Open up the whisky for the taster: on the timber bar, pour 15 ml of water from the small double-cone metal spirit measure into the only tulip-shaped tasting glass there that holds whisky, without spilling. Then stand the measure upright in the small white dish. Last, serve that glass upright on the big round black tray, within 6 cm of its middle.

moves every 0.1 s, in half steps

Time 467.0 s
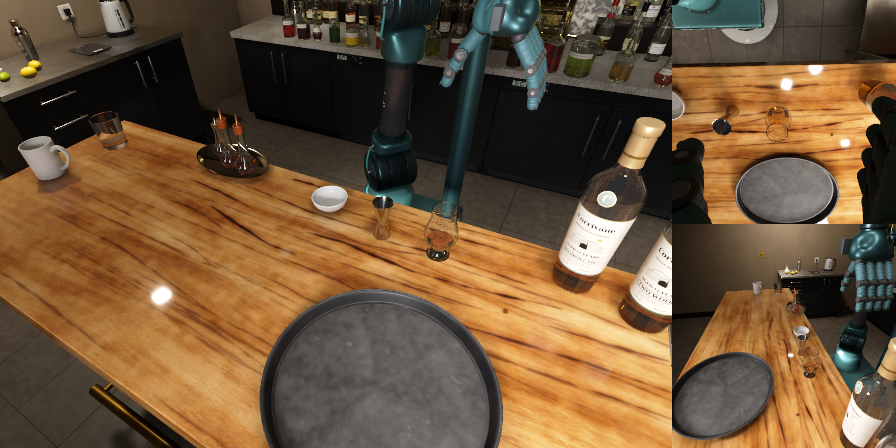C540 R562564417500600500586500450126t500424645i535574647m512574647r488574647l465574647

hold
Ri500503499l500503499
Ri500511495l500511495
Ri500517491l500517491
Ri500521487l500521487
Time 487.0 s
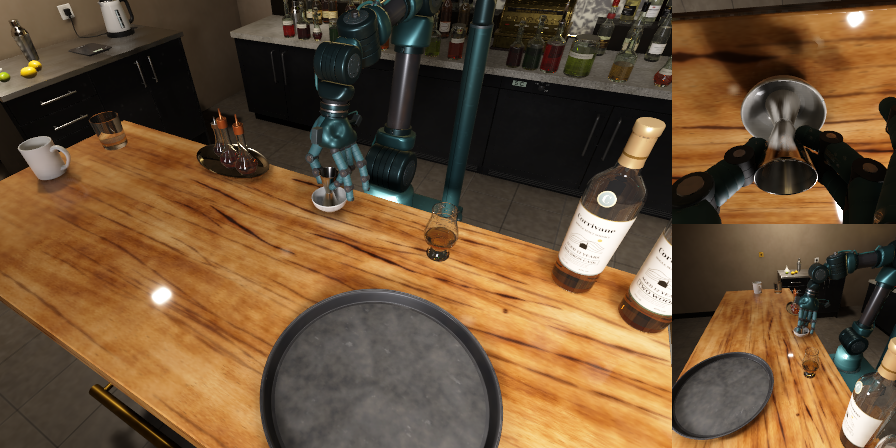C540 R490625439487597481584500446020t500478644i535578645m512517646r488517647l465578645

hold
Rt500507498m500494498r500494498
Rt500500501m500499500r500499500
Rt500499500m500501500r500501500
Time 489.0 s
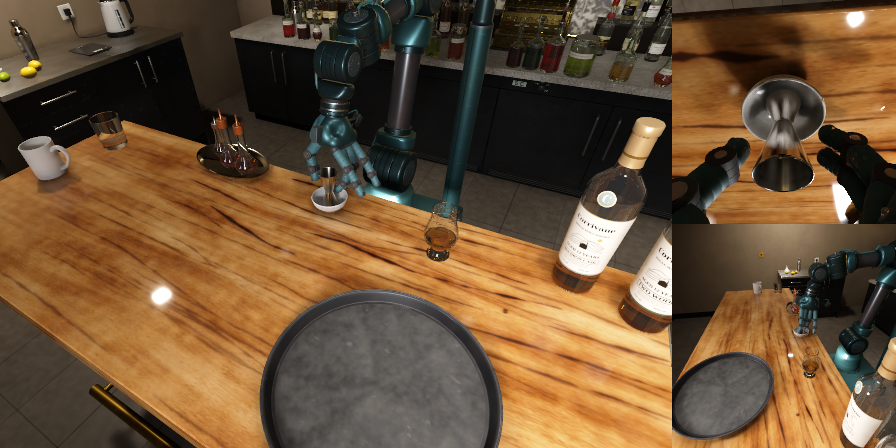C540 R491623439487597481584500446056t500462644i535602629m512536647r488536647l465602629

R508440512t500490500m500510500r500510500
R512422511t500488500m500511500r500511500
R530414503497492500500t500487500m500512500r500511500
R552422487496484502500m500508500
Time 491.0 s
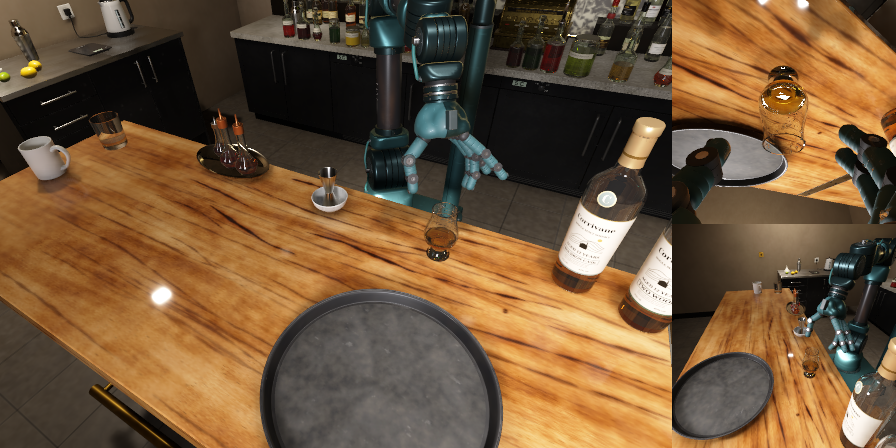C540 R545607407504591458600500509087t500446644i535602629m512552647r488551647l465602629

R501528487499498499500
R503546479
R503554473
R501560472
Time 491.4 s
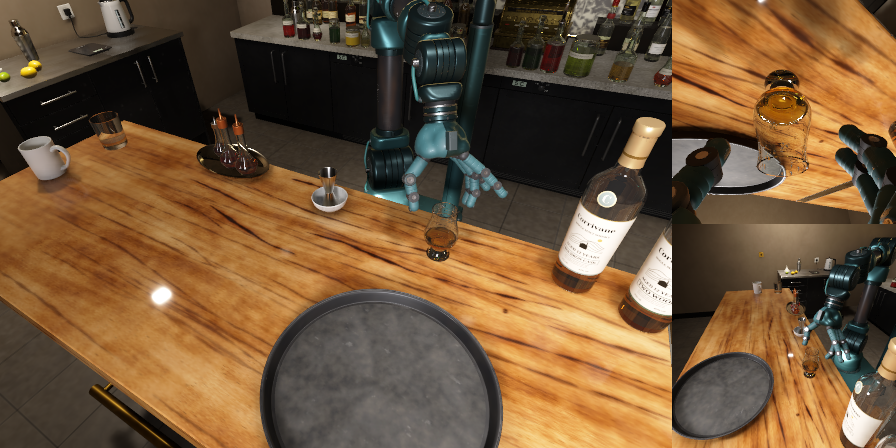C540 R546616403505591458600499510087t500446644i535602629m512552647r488551647l465602629

R501556474t500503500m500499500r500500499
R502552477m500500499r500501500
R503544479t500506500i500498502m500497500r500498500l500498502
R502536483t500501500i500501500m500499500r500499500l500501500
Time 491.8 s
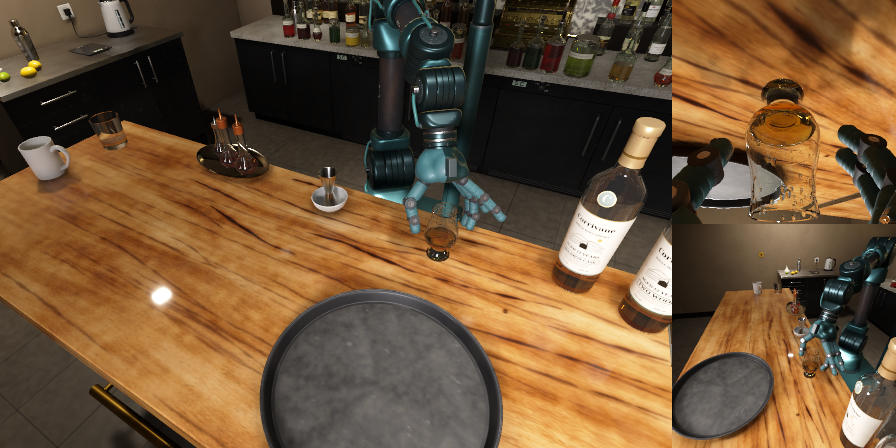C540 R546625399505591458600499510084t500449644i535602629m512551646r488552647l465602629

R502528486t500503500m500496500r500496500
R501518493m500495500r500496500
Rt500503500r500495500
Rt500499500m500499500r500499500
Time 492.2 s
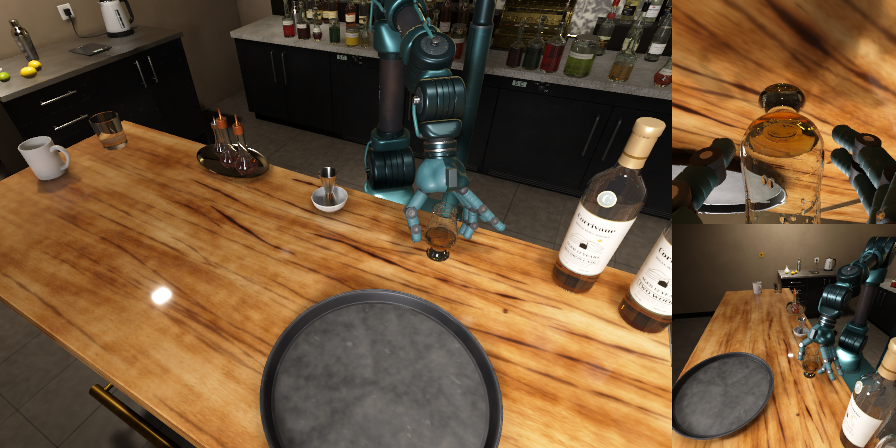C540 R546629397505590458600499510077t500451644i535602630m512546647r488547647l465602630

Rt500505500i500499501m500495500r500496500l500499501
Rt500499500i500501499m500498500r500499500l500501499
Rt500503500m500496500r500496500
Rt500505500m500494500r500493500
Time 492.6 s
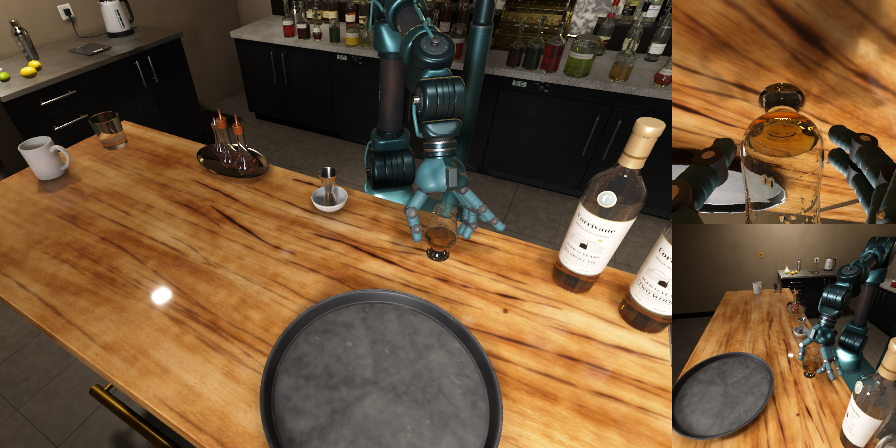C540 R546629397505590458600499510073t500452644i535601631m512543647r488544647l465601631

Rt500509500m500490500r500490500
Rt500511500m500495500r500489500
Rt500511500m500495500r500495500
Rt500501500m500499500r500499500
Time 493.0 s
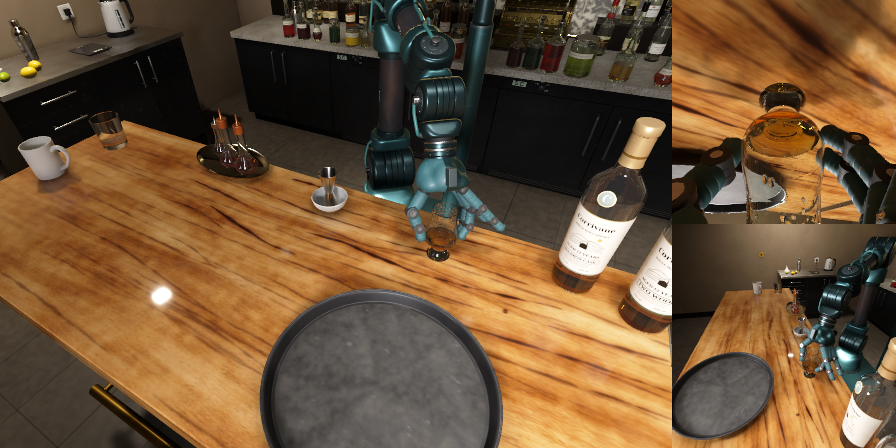C540 R546629397505590458600499510059t500459645i535601631m512536647r488536647l465601631

Rt500505499i500500499m500493499r500495499l500500499
Rt500511498i500497502m500488498r500489498l500497502
Rt500516497i500494505m500486497r500486497l500494505
Ri500494504m500487498r500488498l500494504
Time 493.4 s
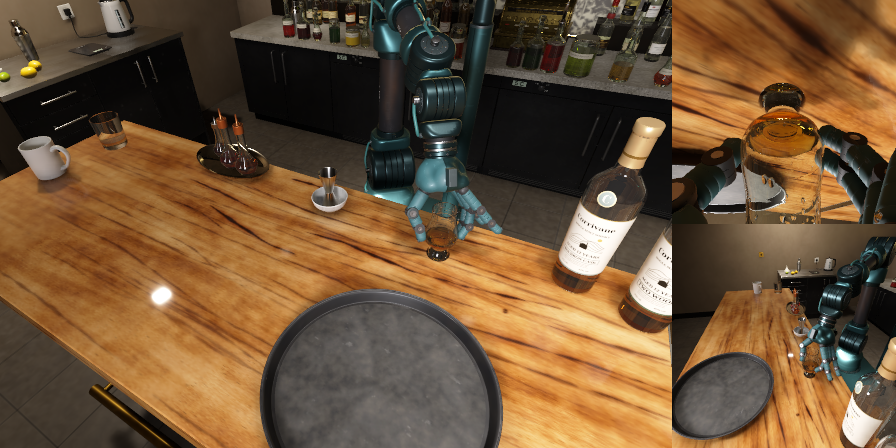C540 R546629397505590458600499510057t500459644i535594636m512535646r488534646l465594636

Rt500517497i500496503m500485498r500486498l500496503
Ri500497502l500497502
Ri500499501l500499501
hold
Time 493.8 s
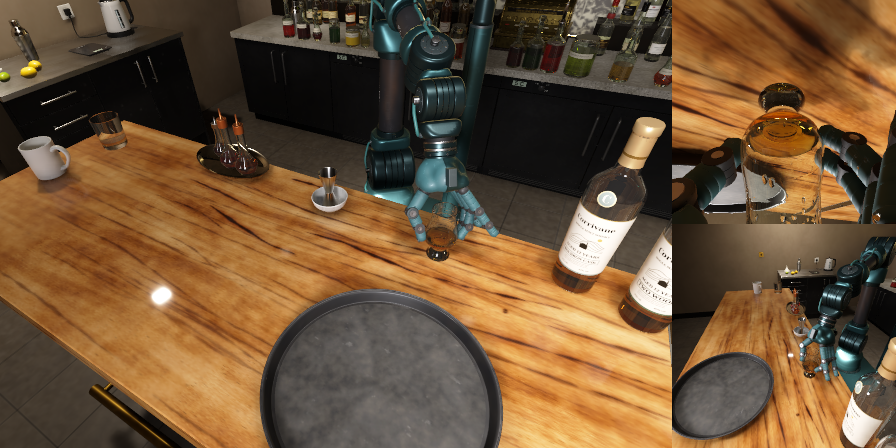C540 R546629397505590458600499510056t500460644i535589640m512534647r488534647l465589640

hold
hold
hold
hold
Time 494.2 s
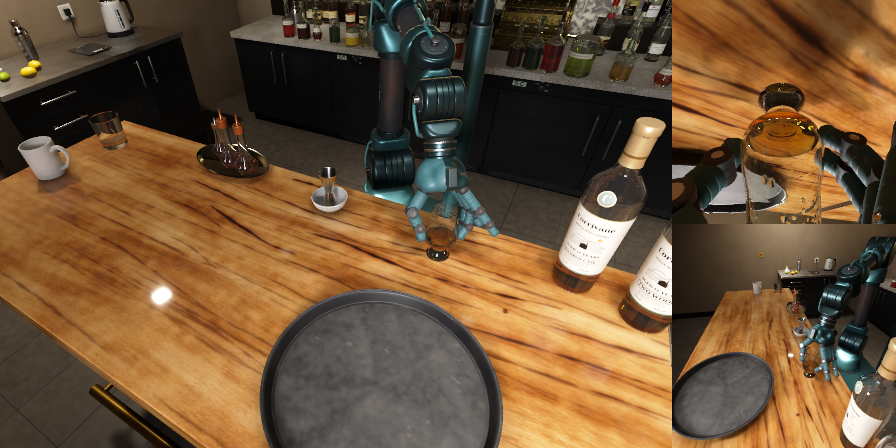C540 R546629397505590458600499510056t500460644i535589640m512534647r488534647l465589640

R500484500
R499466499500500503500
R497438492
R492424479500502500500
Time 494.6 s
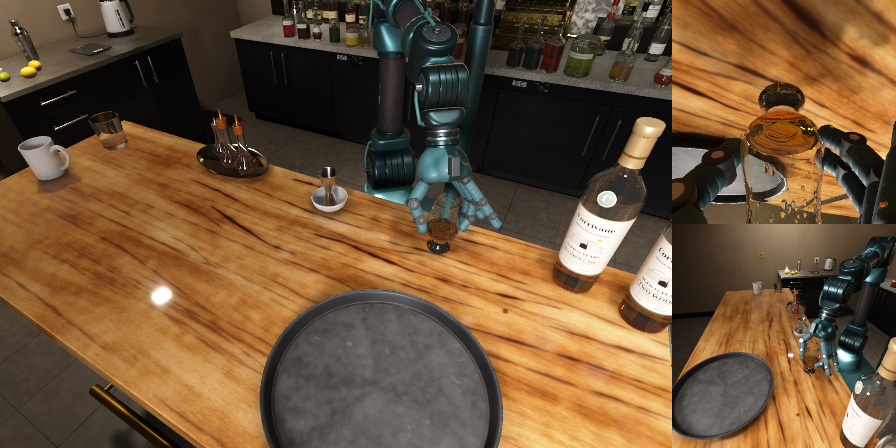C540 R546621396504590458600500510056t500460644i535589640m512534647r488534647l465589640

R475430450500506500500
R459454423500508500500
R451478402500510500500
R448492397500510500500
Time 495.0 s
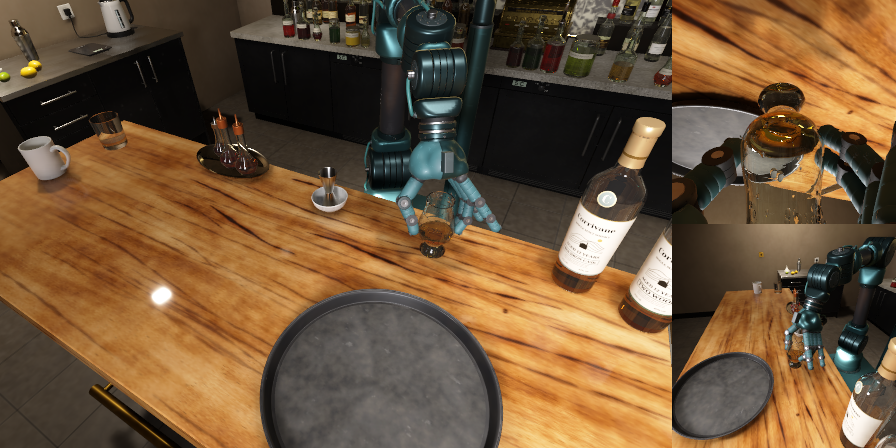C540 R539613384502591458600500505056t500460644i535589640m512534647r488534647l465589640

R445500391499510501500
R445500391499510501500
R446500392499510501500
R445500391499512501500
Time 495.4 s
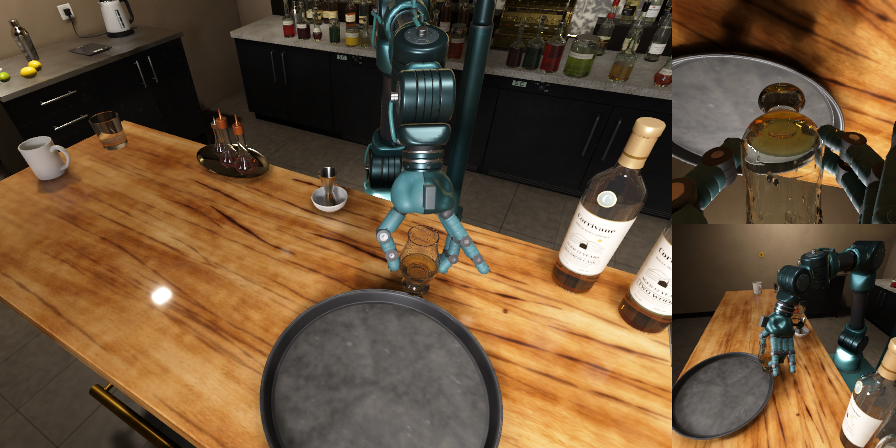C540 R529613362499591458600500498056t500460644i535589640m512534647r488534647l465589640

R445502391497512500500
R446502392497510500500
R446502395499510499500
R446504398500510500500
